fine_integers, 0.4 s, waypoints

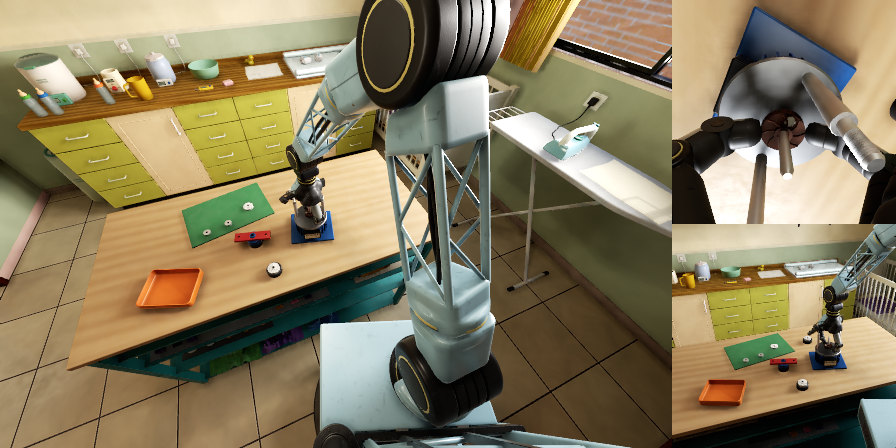R 599 276 92, 5 3 -100, 87 50 6, 38, tips 0 -32 158, 30 124 157, 0 29 160, -30 124 158. Camera 14 200 783, 61 -2 -79, -4 -100 0
59931,27602,9156,15598,26913,826,3818,0,-3208,15788,3034,12419,15740,0,2939,15997,-3035,12378,15759

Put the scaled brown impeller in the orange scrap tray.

59972,27632,8994,15598,26919,840,3327,0,-3234,15807,3034,12502,15653,0,2439,15997,-3034,12377,15758
